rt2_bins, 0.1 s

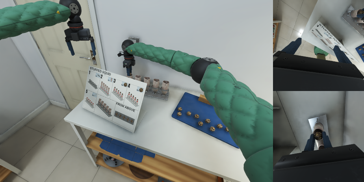R 968 59 147, 0 -1 -100, 94 -34 0, 26. L 806 300 374, 0 0 -100, 0 -100 0, 110. Base. Camera 153 4 636, 77 0 -63, 0 -100 0

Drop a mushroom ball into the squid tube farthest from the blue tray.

0 128 128 129 128 128 128 170 128 128 128 128 128 128 0 128 128 128
